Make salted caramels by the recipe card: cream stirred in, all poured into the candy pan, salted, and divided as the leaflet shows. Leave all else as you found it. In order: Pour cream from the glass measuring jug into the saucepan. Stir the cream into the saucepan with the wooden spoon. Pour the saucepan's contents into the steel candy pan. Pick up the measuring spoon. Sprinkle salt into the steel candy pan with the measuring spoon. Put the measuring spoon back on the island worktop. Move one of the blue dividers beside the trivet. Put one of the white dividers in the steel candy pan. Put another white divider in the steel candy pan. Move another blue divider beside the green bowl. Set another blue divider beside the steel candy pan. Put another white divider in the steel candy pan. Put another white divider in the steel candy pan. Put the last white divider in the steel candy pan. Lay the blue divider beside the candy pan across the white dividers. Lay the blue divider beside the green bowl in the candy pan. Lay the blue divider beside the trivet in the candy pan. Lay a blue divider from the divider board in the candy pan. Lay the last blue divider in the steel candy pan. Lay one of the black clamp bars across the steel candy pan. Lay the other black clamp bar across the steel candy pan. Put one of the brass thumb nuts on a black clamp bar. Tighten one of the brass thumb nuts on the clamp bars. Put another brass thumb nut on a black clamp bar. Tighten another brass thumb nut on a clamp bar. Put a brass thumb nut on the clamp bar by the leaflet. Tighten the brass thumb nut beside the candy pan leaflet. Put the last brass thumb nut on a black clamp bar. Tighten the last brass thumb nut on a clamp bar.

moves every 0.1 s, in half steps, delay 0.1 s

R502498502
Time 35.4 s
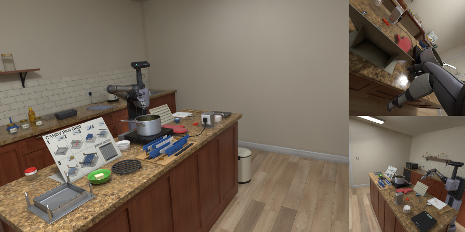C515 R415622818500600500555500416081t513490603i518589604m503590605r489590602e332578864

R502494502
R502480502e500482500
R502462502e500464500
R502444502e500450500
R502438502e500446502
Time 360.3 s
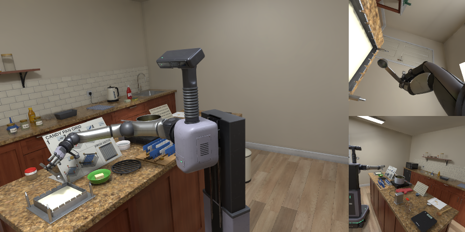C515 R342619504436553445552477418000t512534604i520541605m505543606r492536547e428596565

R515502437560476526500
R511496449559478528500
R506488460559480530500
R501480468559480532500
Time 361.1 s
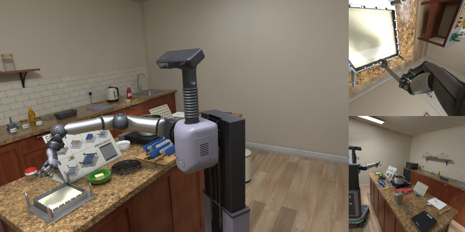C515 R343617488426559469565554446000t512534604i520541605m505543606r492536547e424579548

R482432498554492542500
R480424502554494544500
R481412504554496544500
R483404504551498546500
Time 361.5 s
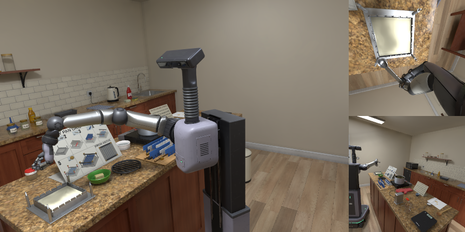C515 R339605488413546483549583473000t512534604i520541605m505543606r492536547e425571542

R485394504551498548500
R487394505547500545500
R494422503533500532500
R498460502
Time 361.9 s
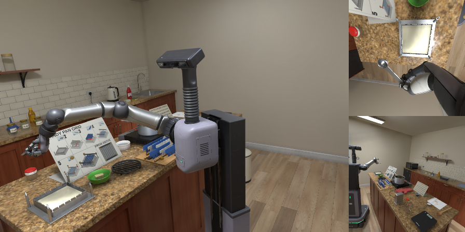C515 R335587490403524493523597503000t512534604i520541605m505543606r492536547e429561536

Ri494482490m498484489
hold
hold
hold
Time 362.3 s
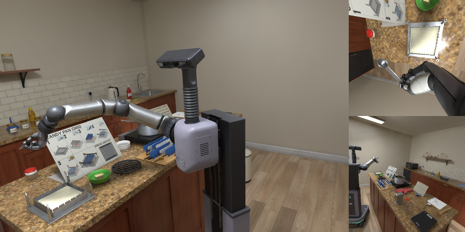C515 R334582490402518494517598510000t512534604i520541605m505543605r492536547e430559534

B497497499
B491493497
B483487494
B477482491
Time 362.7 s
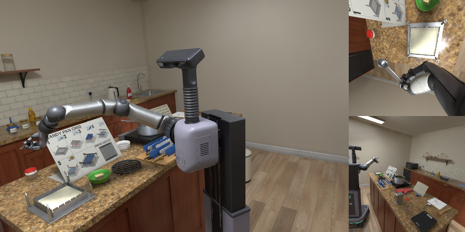C515 R335582492402518495517598510000t512534604i520541605m505543605r492536547e431559537

R507494507500500502500 B471477489
B465473487
B460470486
B455466484
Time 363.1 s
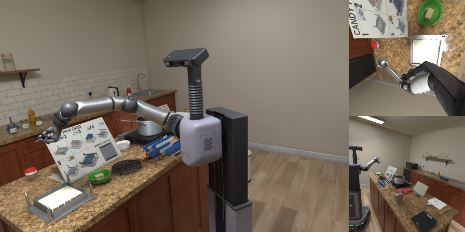C515 R342582512401517498517598510000t512534604i520541605m505543605r492536547e439559554

B451463482
B448461481
B446459480
B445457480
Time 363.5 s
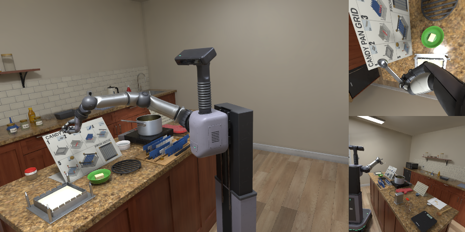C515 R355582545402517503517598509000t512534604i520541605m505543605r492536547e454559581

B444457480
B444458480
B445459480
B447460480
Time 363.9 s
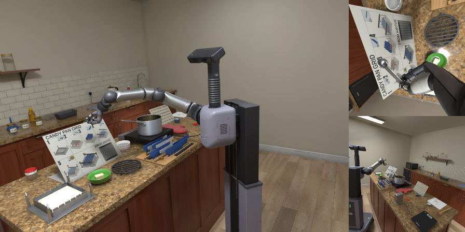C515 R372582582402517509518598507000t512534604i520541605m505543605r492536547e473559612

B449461481
B453464483
B457467485
B462471486
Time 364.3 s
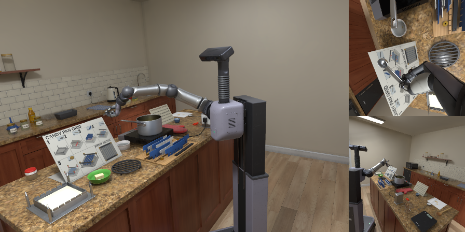C515 R391581615403517515518598506000t512534604i520541605m505543605r492536547e492559639

B468475488
B474480490
B480484492
B486489495
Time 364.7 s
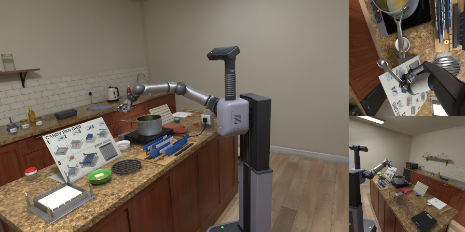C515 R403581636403517518518598506000t512534604i520541605m505543605r492536547e506559656

B493495498
B497497499
B495493497
B490487495
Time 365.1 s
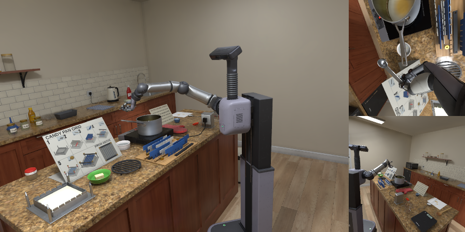C515 R407581642403517519518598506000t512534604i520541605m505543605r492536547e510559661

B485480492
B480473490
B475467488
B470462485
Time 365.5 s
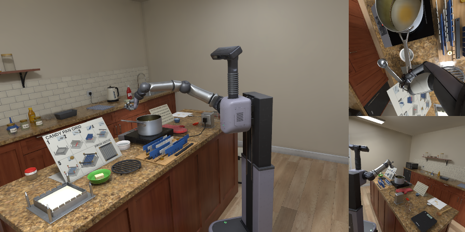C515 R412581655404517522519598505000t512534604i520541605m505543605r492536547e516559672

B467458483
B464454482
B461450481
B459447480
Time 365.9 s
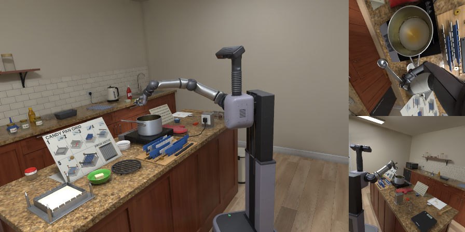C515 R425582684405517526519598504000t512534604i520541605m505543605r492536547e529559696

B458446479
B457445478
B456444478
B457445479
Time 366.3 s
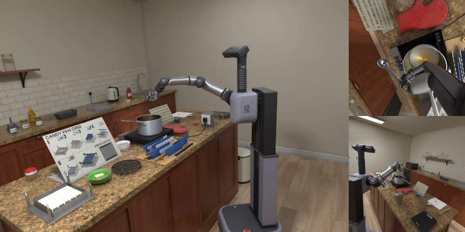C515 R444582721407517532519598503000t512534604i520541605m505543605r492536547e549559726

B458447480
B460449480
B463452481
B466456483
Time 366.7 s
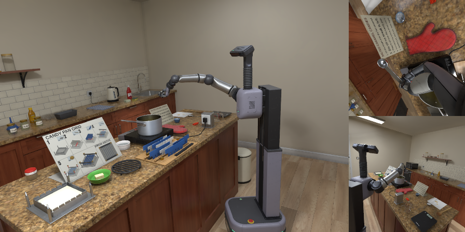C515 R466582756409517538519598502000t512534604i520541605m505543605r492536547e570559755

B469461485
B473466487
Ri494481489m498485490 B478471488
B483477491
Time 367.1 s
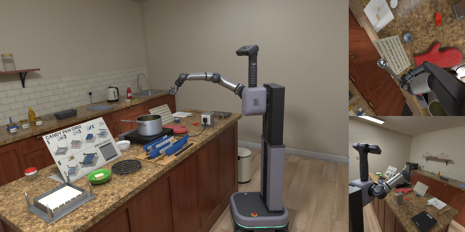C515 R483581782411517542519598501000t512534604i520541605m505543605r492536547e588559775

B488483494
B493490496
hold
hold
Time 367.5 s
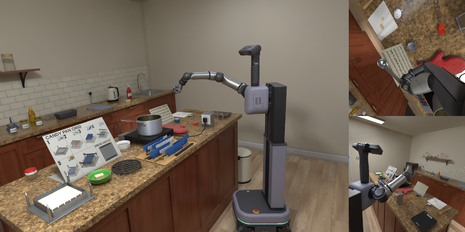C515 R491581793412517544519598500000t512534604i520541605m506543605r492536547e595559784

R498538496 B500500500
R500576498
R504606504
R504610500e494534521
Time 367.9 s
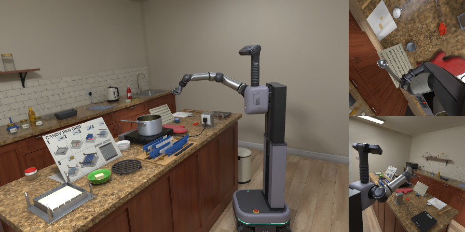C515 R491587792412517544519598501000t512534604i520541605m506543605r492536547e596560785

R502610496
R501610494
R500608496
R502608498
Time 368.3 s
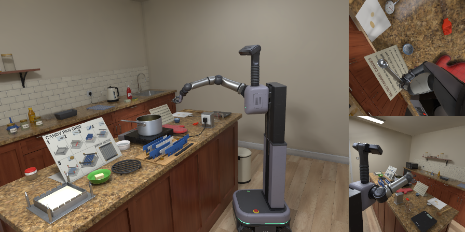C515 R491608793412517544519598501000t512534604i520541605m506543605r492536547e594566788

R502608496e484546500
R502608496e482552498
R502604496
R502594498
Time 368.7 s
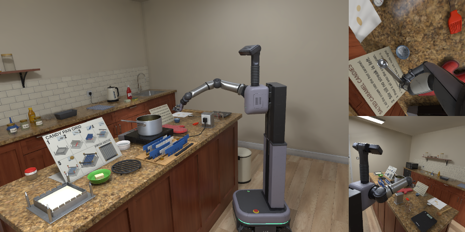C515 R491628793412517544519598501000t512534604i520541605m506543605r492536547e591574788

R502566498
R502536496
R502512496
hold
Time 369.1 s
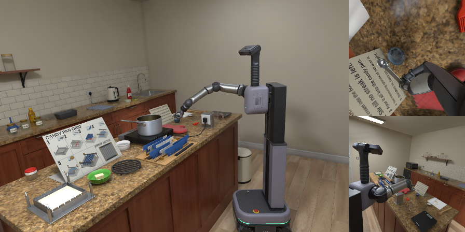C515 R491641793412517544519598501000t512534604i520541605m506543605r492536547e589580786

R502498498
hold
hold
hold
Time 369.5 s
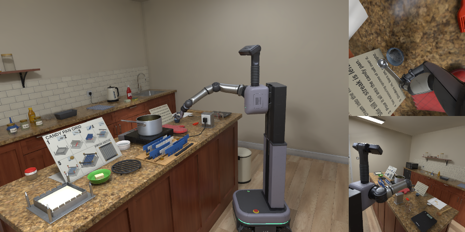C515 R491642793412517544519598501000t512534604i520541605m506543605r492536547e589581786

hold
R502496498
hold
hold
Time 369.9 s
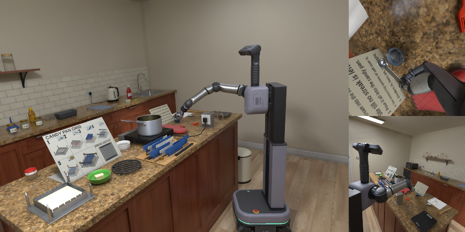C515 R491642793412517544519598501000t512534604i520541605m506543605r492536547e589581786

hold
R500492502481502506500
R497488506461504512500
R497484510446504516500
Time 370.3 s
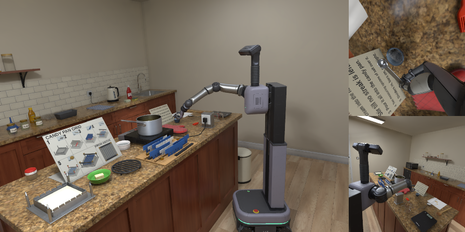C515 R491642793412518544518598498000t512534604i520541605m506543605r492536547e589581787

R497484510444504518500e533514552
R495482508442504518500e533522550
R495482508444504518500
R495482510444504518500
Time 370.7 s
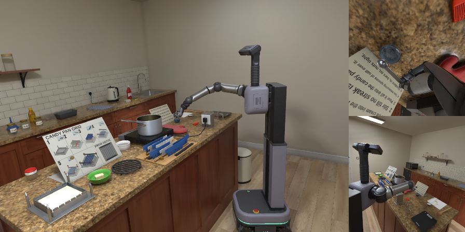C515 R490640795411523540508593464000t512534604i520541605m506543605r492536547e594583795

R495484510444504520500
R497484510442504520500
R497484512442504518500
R497484512444504518500
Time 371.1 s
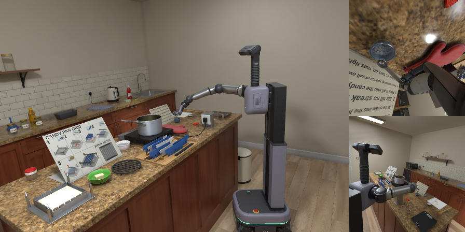C515 R488637796409526533497574433000t512534604i520541605m506543605r492536547e599588802

R495488512446504518500
R497502510452506515500t506532482i495482490
R501518512461506510500
R501528512469506507500
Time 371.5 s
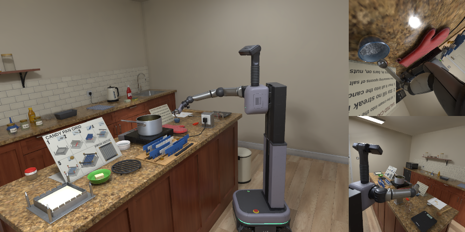C515 R487636799407527527488547412000t512534604i519541605m506543605r492536547e602597805

R501532512473506507500
R503532510475506505500
R505528513477506504500
R507518513
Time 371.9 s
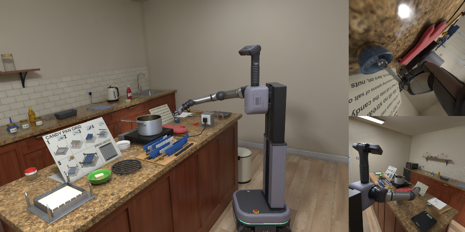C515 R487642801407528525483529406000t512534604i519541605m506543605r492536547e603606804

R509508513496500500500
R509504509508496497500
R508504505517494492500
R506506501523494488500
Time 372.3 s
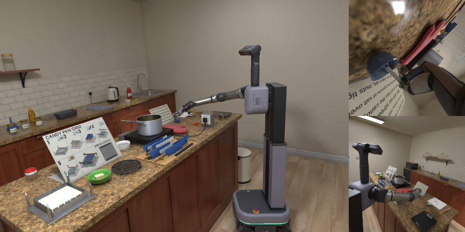C515 R488644804408529525482525405000t512534604i519541605m506543605r492536547e603608804

R504506496525494489500
R503506490527494491500
R501506488525494493500
R501506488525494493500
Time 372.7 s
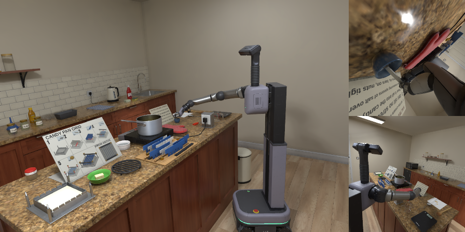C515 R489646804409532526488540409000t512534604i519541605m506543605r492536547e602604804

R501506486525494493500
R501508486525494493500
R501506486525494495500
R501506486527494495500
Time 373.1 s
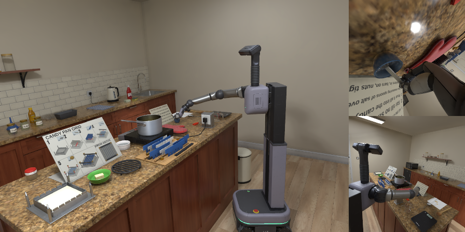C515 R489648802409532527494554416000t512534604i519541605m506543605r492536547e600601803

R501506488529494493500
R501506486531494493500e491484491
R504506484535494494500
R504506484539494494500
